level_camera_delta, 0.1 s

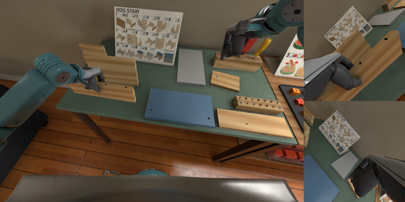R 246 265 358, 0 100 0, 2 0 100, 0, tips 21 44 80, 18 48 125, 6 44 75. L -236 432 367, 0 100 1, -21 1 -98, 12, tips 15 -30 124, 21 -58 125, 4 -58 126. Base. Camera 1367, 0 83 56, 100 0 0

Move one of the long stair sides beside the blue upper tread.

R500500500t500500500i499500500m500500500 L500453500500514500488t500483494i499511496m500508496
